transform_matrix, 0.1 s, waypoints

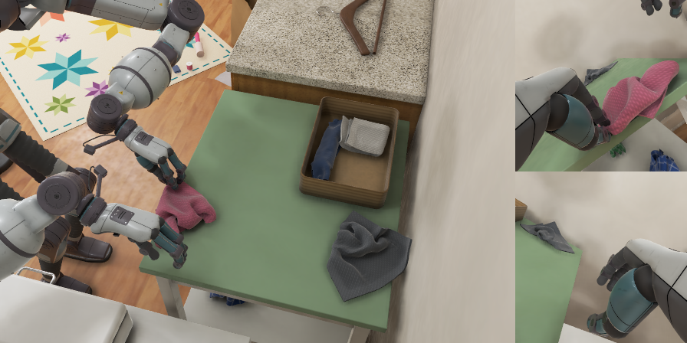R 669 -341 129, 41 -5 -91, 90 -13 41, 55, tips 21 21 153, 30 96 154, 6 96 154. L 576 -71 32, 42 -9 -90, -88 19 -43, 0, tips 21 -44 154, 30 -64 155, 6 -63 154. Camera 1004 -855 1079, -16 63 -76, 97 23 -1
right matrix: 0.137 0.904 0.406 0.669 0.991 -0.129 -0.046 -0.341 0.011 0.409 -0.913 0.129; gripper: 0.055; thumb: 0.021 0.021 0.153; index: 0.030 0.096 0.154; middle: 0.006 0.096 0.154
left matrix: -0.214 -0.881 0.423 0.576 -0.977 0.192 -0.095 -0.071 0.003 -0.433 -0.901 0.032; gripper: 0.000; thumb: 0.021 -0.044 0.154; index: 0.030 -0.064 0.155; middle: 0.006 -0.063 0.154

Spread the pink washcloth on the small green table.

right matrix: 0.128 0.910 0.395 0.669 0.992 -0.122 -0.041 -0.341 0.010 0.397 -0.918 0.128; index: 0.030 0.095 0.154; middle: 0.006 0.095 0.154
left matrix: -0.215 -0.881 0.422 0.571 -0.977 0.193 -0.094 -0.070 0.001 -0.432 -0.902 0.026; thumb: 0.024 -0.070 0.145; index: 0.029 -0.048 0.149; middle: 0.007 -0.057 0.151
